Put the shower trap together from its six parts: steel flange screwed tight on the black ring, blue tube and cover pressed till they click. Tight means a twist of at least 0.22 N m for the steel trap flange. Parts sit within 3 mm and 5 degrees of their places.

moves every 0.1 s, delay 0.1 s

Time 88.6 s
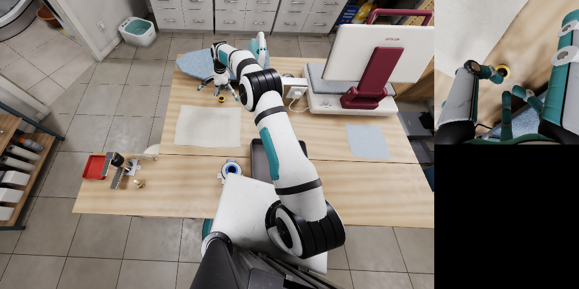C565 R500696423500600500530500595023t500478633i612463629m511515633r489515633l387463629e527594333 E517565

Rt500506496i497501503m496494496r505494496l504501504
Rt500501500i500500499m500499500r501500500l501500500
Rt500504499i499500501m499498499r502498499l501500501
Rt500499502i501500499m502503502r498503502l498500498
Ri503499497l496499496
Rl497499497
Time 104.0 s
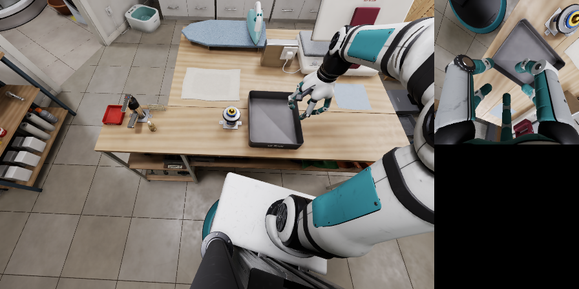C565 R581635351499600500530500595064t500453647i535488647m522530647r479529647l465489647e555527265 E517565

R546482476t500512500i496502500m497496500l504501500
R546482477i498501499m499498499r501499499l502501499
R543483478t500503499i494502498m496494498r504494498l507502498
R539484480t500502500i499500500m500499500r501499500l501500500
R530488485t500501500m500499500
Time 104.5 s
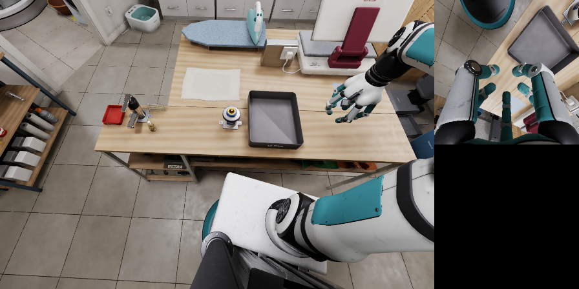C565 R605625339499600500530500595046t500466646i528491646m517524646r482524646l472491646e556526258 E517565

R520492490t500505499i497501499m498497499r502498499l503501499
R509496495t500503500i501500500m501501500r499501500l499500500
R503499498
R500500499i503499501
hold
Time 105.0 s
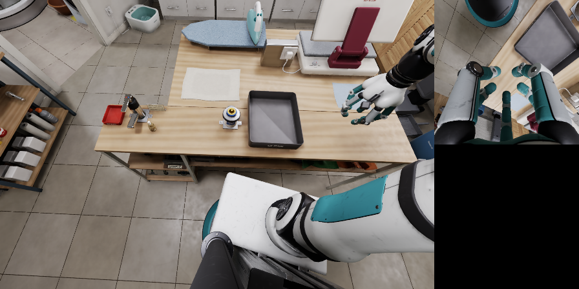C565 R612623336500600500530500595044t500469647i528491646m518524646r482524646l472491646e556526258 E517565

hold
hold
R500500500
hold
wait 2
E508498
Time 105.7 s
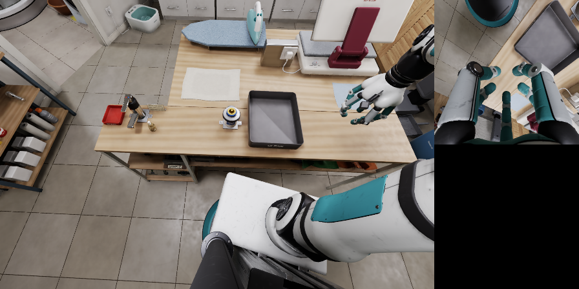C565 R612623336500600500530500595045t500469647i529490647m518524646r482525646l471491646e556526258 E517565

E530494
E562488
E595481
E621476
E634473
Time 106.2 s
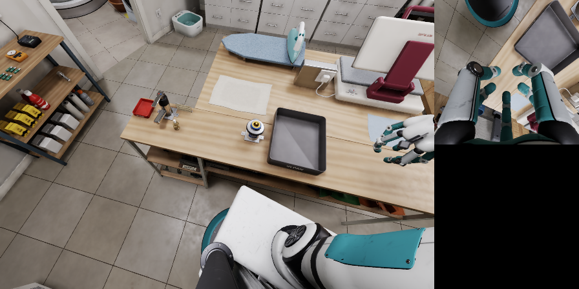C562 R636624300500600500555500583045t500469647i529490647m518524646r482525646l471491646e561527240 E533562

E633474
E617477
E588483
E552490
hold
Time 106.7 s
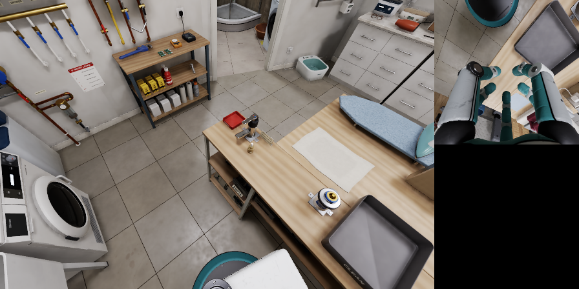C555 R648626204500600500594500535045t500469647i529490647m518524646r482525646l471491646e552529200 E569555

hold
hold
hold
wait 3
B499501500
B498503499
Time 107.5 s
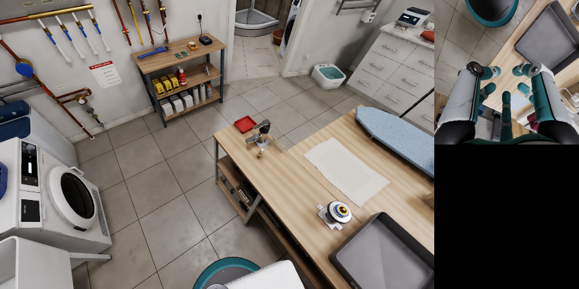C554 R647626196500600500595500530045t500469647i529490647m518524646r482525646l471491646e551529197 E572554

B497506498
B495509497
B494511497
B493513497
B492515496
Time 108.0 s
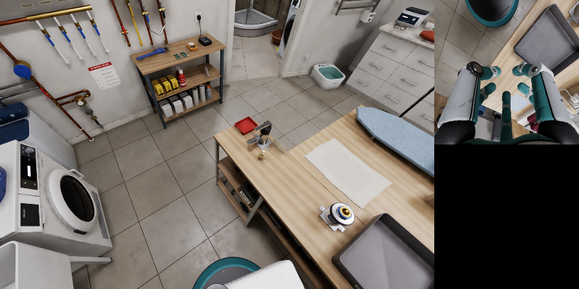C554 R647626196500600500595500530045t500469647i529490647m518524646r482525646l471491646e551529197 E572554

B490518495
B489520494
B488522494
B487524493
B485526492
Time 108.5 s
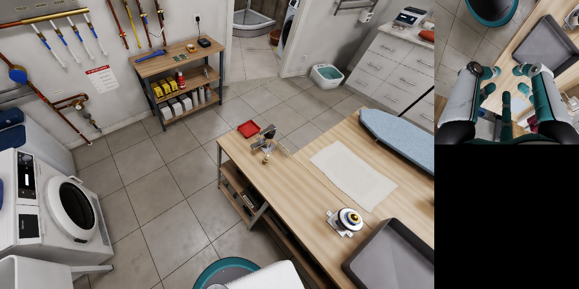C554 R647626196500600500595500530045t500469647i529490647m518524646r482525646l471491646e552529196 E572554

B484528492
B483530492
B483532491
B482534490
B480536490
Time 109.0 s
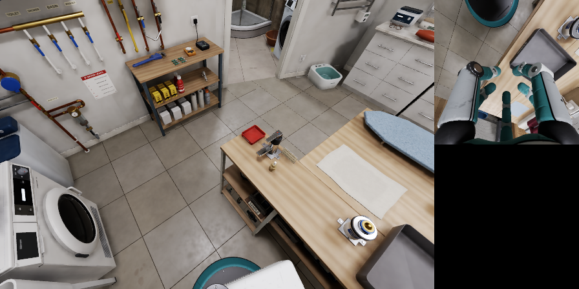C554 R647626196500600500595500530045t500469647i529490647m518524646r482525646l471491646e552529196 E572555

B479538489
B478540489
B478541488
B477543488
B476544488
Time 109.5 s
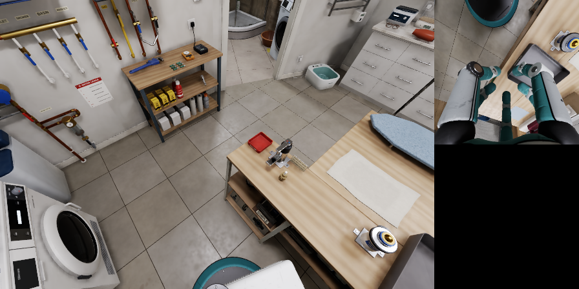C554 R647626196500600500595500530045t500469647i529490647m518524646r482525646l471491646e553529196 E572554

B475546487
B475547487
B474548486
B473549486
B473550486
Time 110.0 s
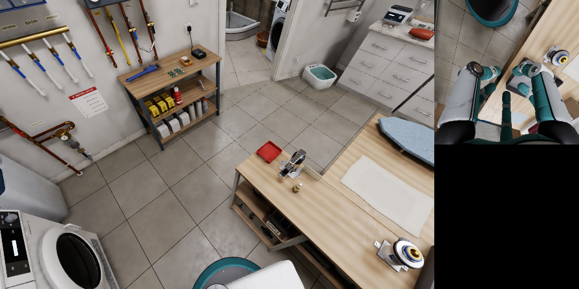C554 R647626196500600500595500530045t500469647i529490647m518524646r482525646l471491646e553529195 E572554

B473551486
B472552485
B471553485
B471553485
B471554485
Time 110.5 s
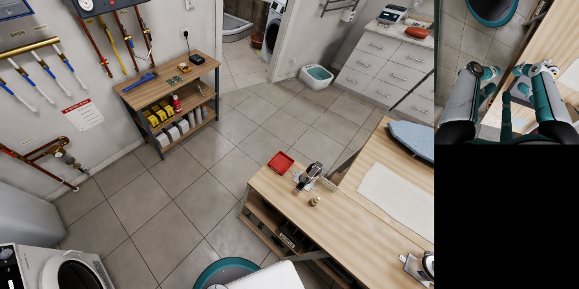C554 R647626196500600500595500530045t500469647i529490647m518524646r482525646l471491646e553529195 E572554

B471554485
B470555484
B470555484
B470555485
B471555485
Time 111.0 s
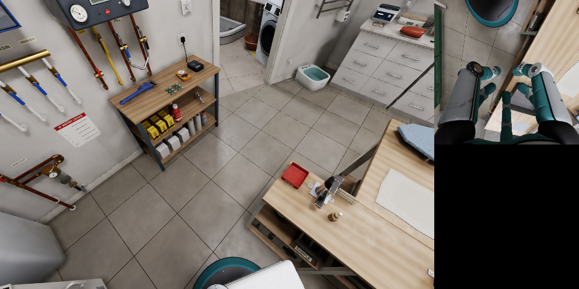C554 R647626196500600500595500530045t500469647i529490647m518524646r482525646l471491646e553529195 E572554

B471555484
B470555484
B470554485
B471554485
B471553485
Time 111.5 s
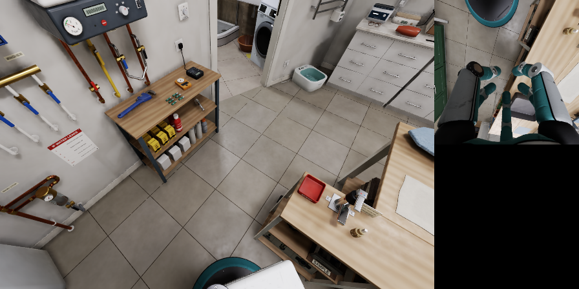C554 R647626196500600500595500530045t500469647i529490647m518524646r482525646l471491646e553529195 E572554

B471553485
B472552485
B472552485
B473551486
B473550486
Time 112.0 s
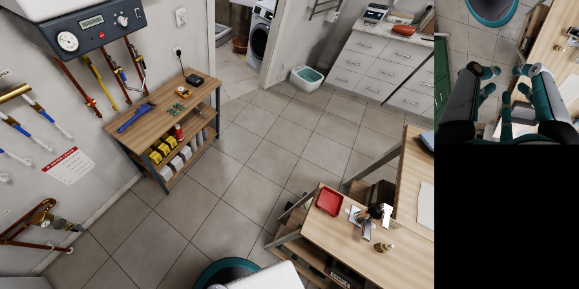C554 R647626196500600500595500530045t500469647i529490647m518524646r482525646l471491646e553529195 E572554

B474548486
B474547486
B475546487
B476545488
B476544488
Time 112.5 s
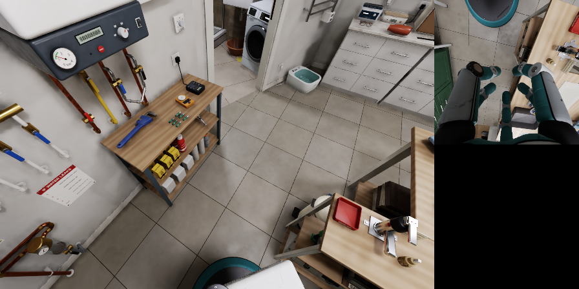C554 R647626196500600500595500530045t500469647i529490647m518524646r482525646l471491646e553529195 E572554

B477542488
B478540488
R500500499 B479538489
B480537490
B481535490
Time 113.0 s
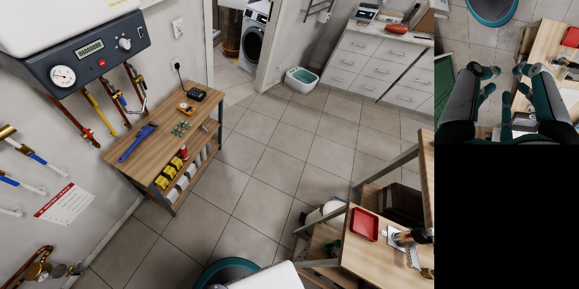C554 R647626196500600500595500530045t500469647i529490647m518524646r482525646l471491646e553529196 E572554

B482533491
B483531491
B484529492
B485527492
B486525493
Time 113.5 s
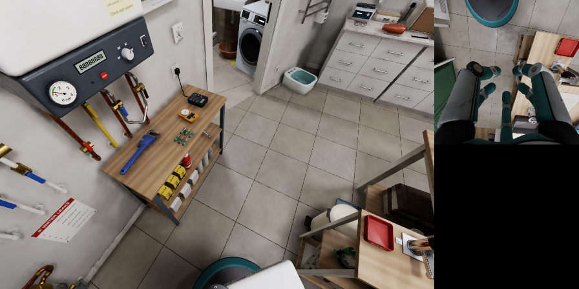C555 R647626196500600500595500530045t500469647i529490647m518524646r482525646l471491646e552529196 E572554

B487523493
B488521494
B490519495
B491517496
B492514496
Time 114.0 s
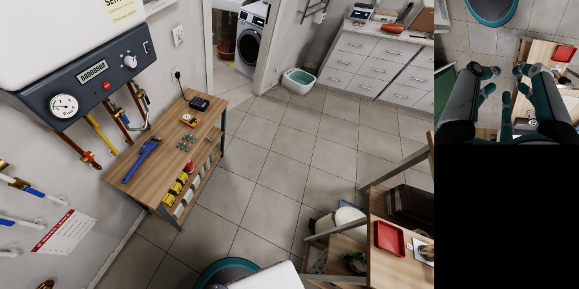C554 R647626196500600500595500530045t500469647i529490647m518524646r482525646l471491646e552529196 E572554

B494512496
B495509497
B496507498
B497505499
hold
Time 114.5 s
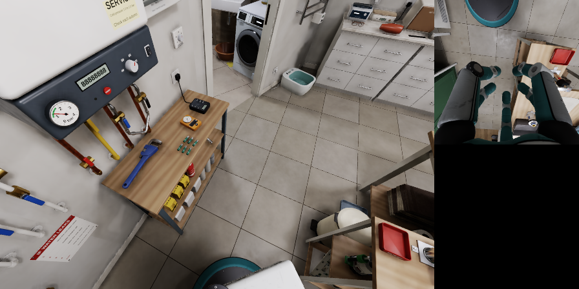C554 R647626196500600500595500530045t500469647i529490647m518524646r482525646l471491646e551529197 E572554

B500501500
B502503499
B503506498
B505509497
B506513496
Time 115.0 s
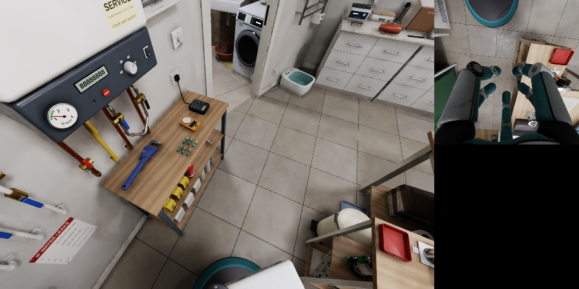C554 R647626197500600500595500530045t500469647i529490647m518524646r482525646l471491646e551529197 E572555

B507516495
B509519495
B511521494
B512524493
B513527491
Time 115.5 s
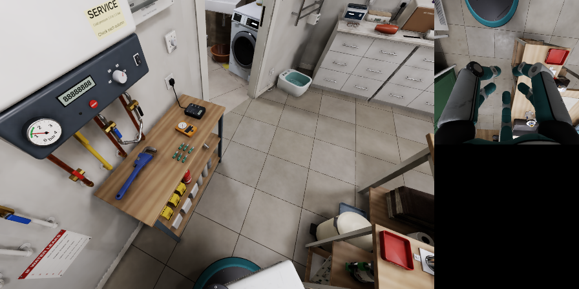C554 R647626197500600500595500530045t500469647i529490647m518524646r482525646l471491646e551529196 E572555

B515530491
B516533490
B517535489
B519538488
B520541488
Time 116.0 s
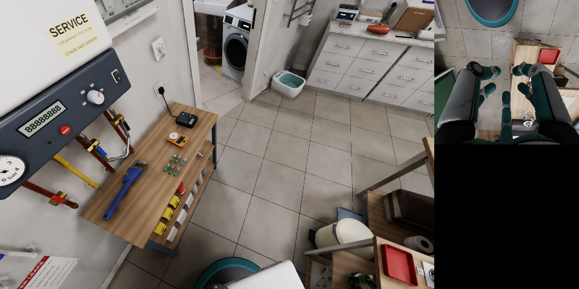C554 R647626197500600500595500530045t500469647i529490647m518524646r482525646l471491646e551529195 E572554

B521543488
B523545487
B524547485
B525550484
B526552484
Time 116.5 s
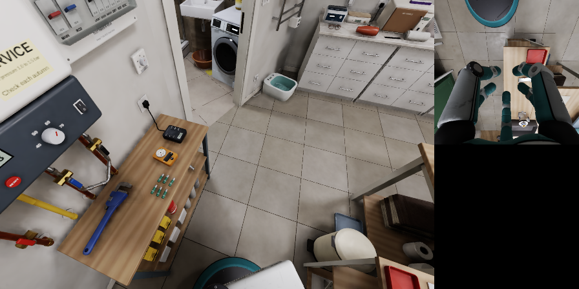C554 R647626197500600500595500530045t500469647i529490647m518524646r482525646l471491646e550529195 E572554

B527554484
B528555484
B528557483
B529559482
B530561482
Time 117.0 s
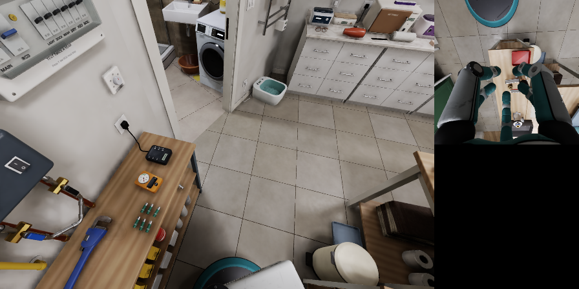C554 R647626197500600500595500530045t500469647i529490647m518524646r482525646l471491646e550529194 E572554

B531562482
B532563481
B533564480
B533565480
B533565480
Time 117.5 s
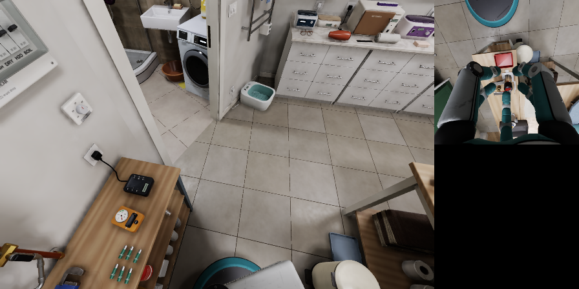C554 R647626196500600500595500530045t500469647i529490647m518524646r482525646l471491646e550529194 E572554

B534566480
B534567480
B534568479
B534568479
B535568480
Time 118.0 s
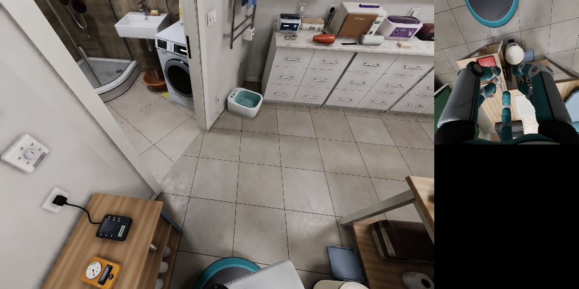C554 R647626196500600500595500530045t500469647i529490647m518524646r482525646l471491646e550529193 E572554

B535568480
B534568479
B534568479
B534567480
B534567480
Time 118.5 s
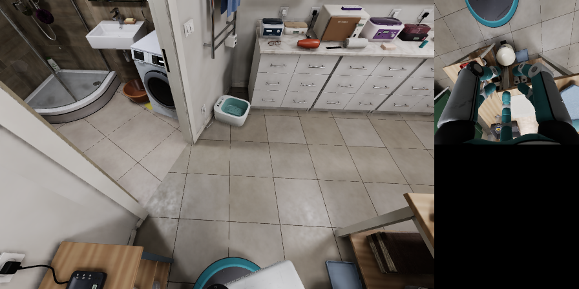C554 R647626196500600500595500530045t500469647i529490647m518524646r482525646l471491646e550529193 E572554

B533566480
B533565480
B532564480
B532563481
B531562481
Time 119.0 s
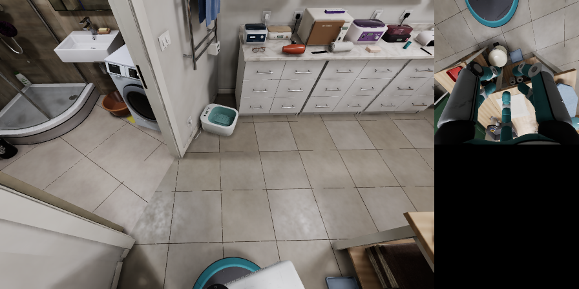C554 R647626196500600500595500530045t500469647i529490647m518524646r482525646l471491646e550529193 E572554

B531561482
B530560482
B529558483
B528556483
B527554483
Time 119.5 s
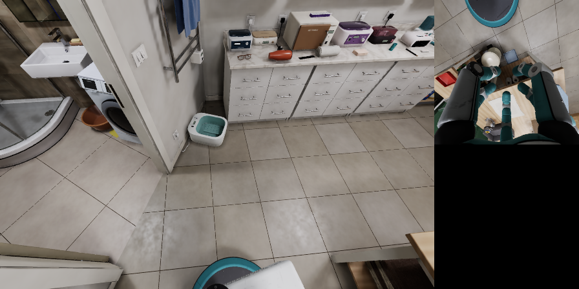C555 R647626196500600500595500530045t500469647i529490647m518524646r482525646l471491646e550529194 E572554

B526553484
B525551485
B525548485
B523546486
B522544487
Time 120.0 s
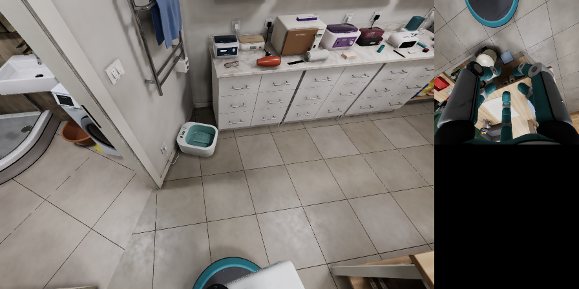C555 R647626196500600500595500530045t500469647i529490647m518524646r482525646l471491646e550529194 E572554

B520541488
B519539488
B518536489
B517534490
B516531491
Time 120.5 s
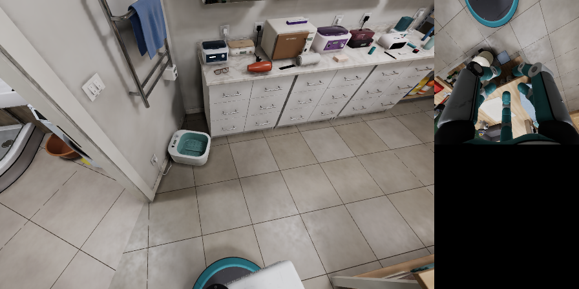C555 R647626196500600500595500530045t500469647i529490647m518524646r482525646l471491646e551529195 E572554

B514528491
B512525492
B511523493
B510520494
B508517495
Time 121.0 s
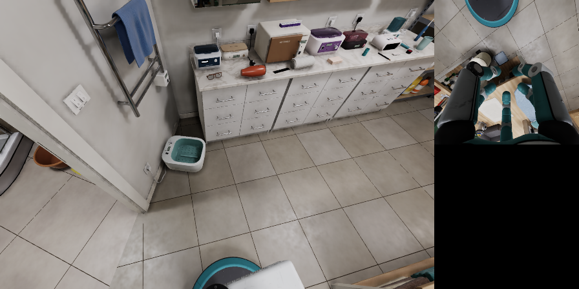C555 R647626196500600500595500530045t500469647i529490647m518524646r482525646l471491646e551529196 E572554

B506513496
B505510497
B504507498
B502505499
hold
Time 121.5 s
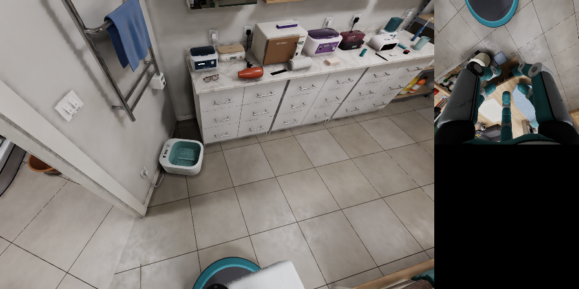C555 R647626196500600500595500530045t500469647i529490647m518524646r482525646l471491646e551529197 E572554

hold
hold
hold
hold
hold
B501501499
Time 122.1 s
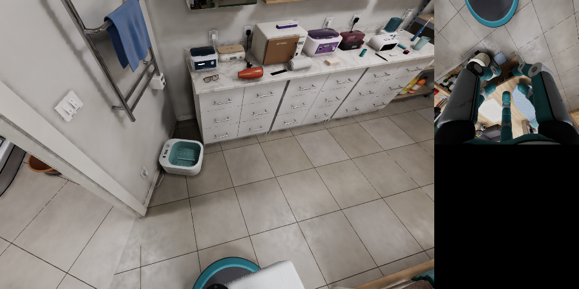C554 R647626196500600500595500530045t500469647i529490647m518524646r482525646l471491646e551529197 E572554

B502503498
B504507495
B507510493
B509513491
B511516489
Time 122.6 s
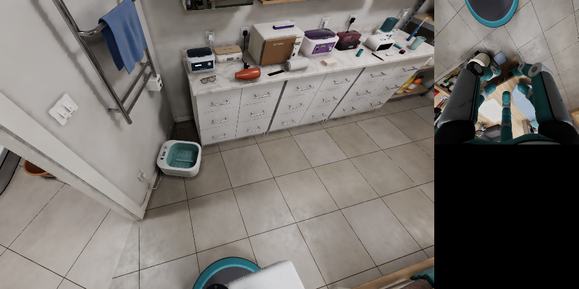C554 R647626197500600500595500530045t500469647i529490647m518524646r482525646l471491646e551529197 E572555

B513519486
B515522484
B517525482
B520528481
B522530479
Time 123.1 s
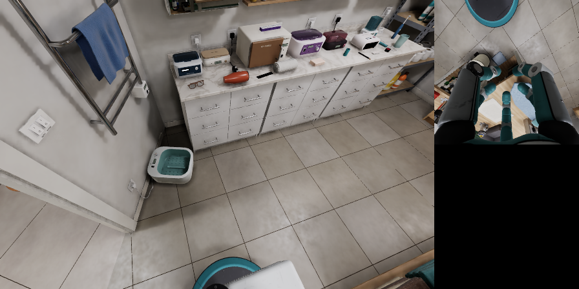C554 R647626197500600500595500530045t500469647i529490647m518524646r482525646l471491646e550529196 E572555

B523533476
B525536474
B527538473
B529540471
B530543469
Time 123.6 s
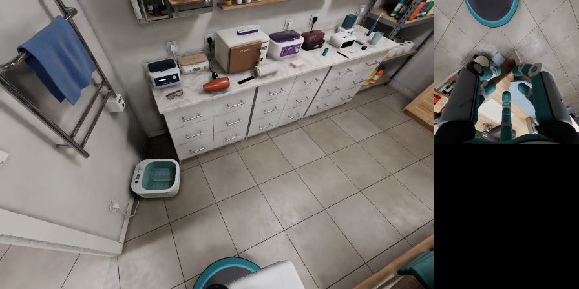C554 R647626196500600500595500530045t500469647i529490647m518524646r482525646l471491646e550529195 E572554

B532545467
B534547466
B535549465
B536550464
B538552462
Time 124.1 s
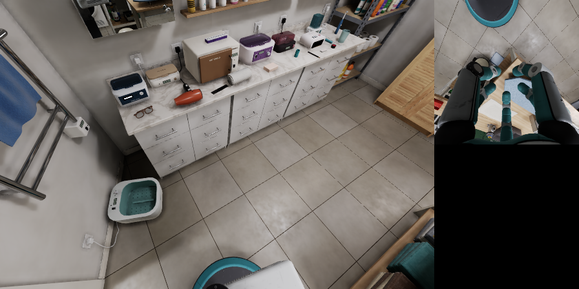C554 R647626196500600500595500530045t500469647i529490647m518524646r482525646l471491646e550529194 E572554

B539554461
B540555460
B541556459
B542558458
B543559457
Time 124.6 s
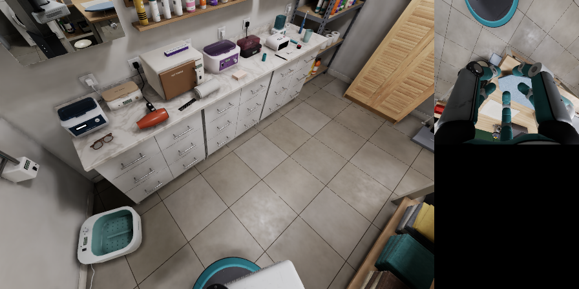C554 R647626196500600500595500530045t500469647i529490647m518524646r482525646l471491646e550529194 E572554

B544559457
B544560457
B544560456
B544561455
B545561455
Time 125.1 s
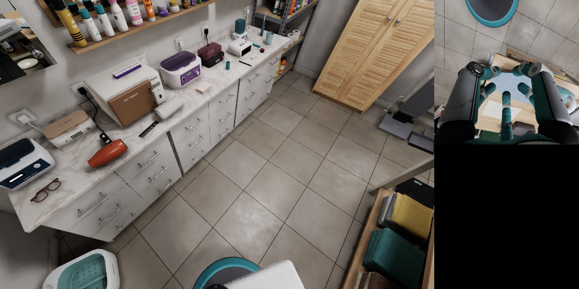C554 R647626196500600500595500530045t500469647i529490647m518524646r482525646l471491646e550529194 E572554

B545561456
B545561456
B545561456
B544561456
B544560456
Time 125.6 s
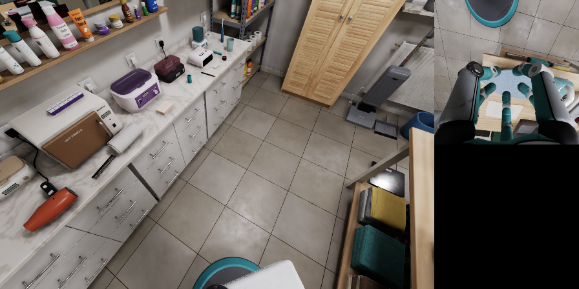C554 R647626196500600500595500530045t500469647i529490647m518524646r482525646l471491646e550529194 E572554

B543559456
B543558457
B542558458
B541557459
B540555460
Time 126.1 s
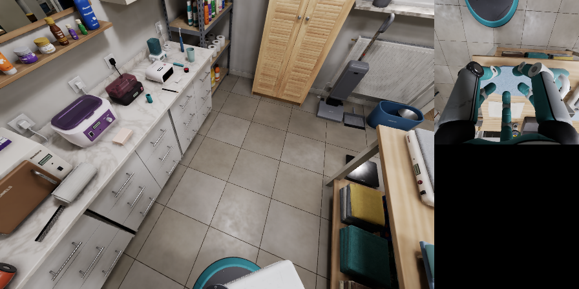C554 R647626196500600500595500530045t500469647i529490647m518524646r482525646l471491646e550529194 E572554

B539554461
B538552462
B537551463
B535549465
B533547466
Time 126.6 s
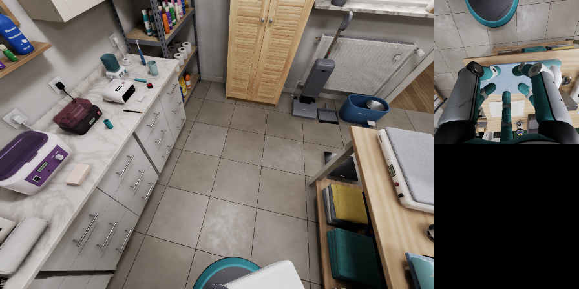C554 R647626196500600500595500530045t500469647i529490647m518524646r482525646l471491646e550529194 E572554

B532545468
B531543469
B529540471
B527538472
B525536474
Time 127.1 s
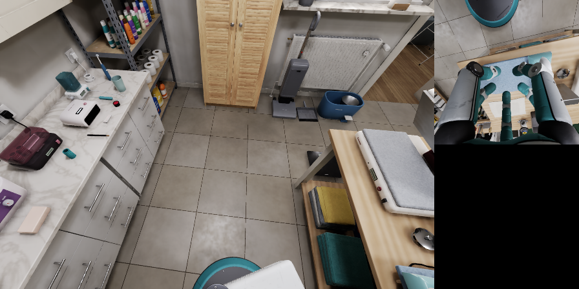C555 R647626196500600500595500530045t500469647i529490647m518524646r482525646l471491646e550529195 E572554

B523533476
B522530478
B520528480
B517525482
B515522485
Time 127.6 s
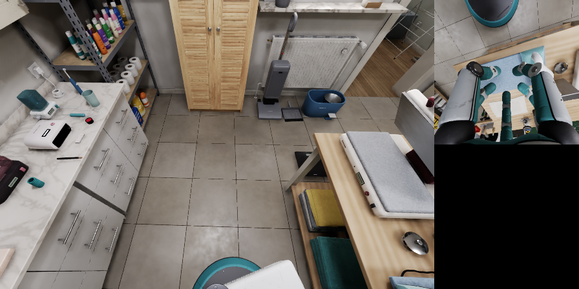C555 R647626196500600500595500530045t500469647i529490647m518524646r482525646l471491646e550529195 E572554

B513519487
B511517488
B509513490
B507510493
B505507495
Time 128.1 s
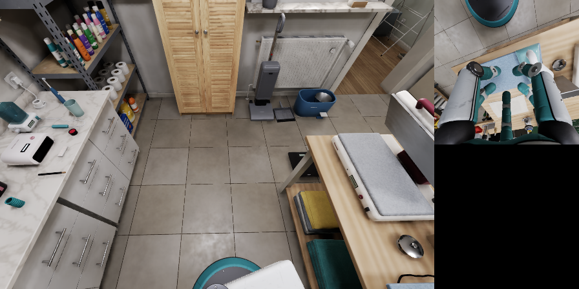C555 R647626196500600500595500530045t500469647i529490647m518524646r482525646l471491646e551529196 E572554

B503504497
hold
hold
E499500
E487500
